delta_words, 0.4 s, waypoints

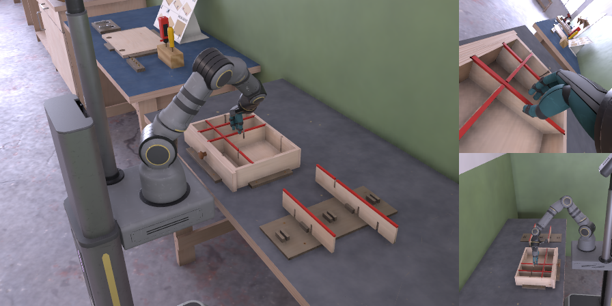R -2 840 1514, -1 100 1, -42 -2 91, 21, tips 13 23 105, 20 56 106, 5 56 105. Base. Camera 1778, -2 53 85, 100 4 0

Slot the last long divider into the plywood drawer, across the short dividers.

R right 50 up 37 near 57 cw 13 open 1t500500500i500500500m500500500 B500500500
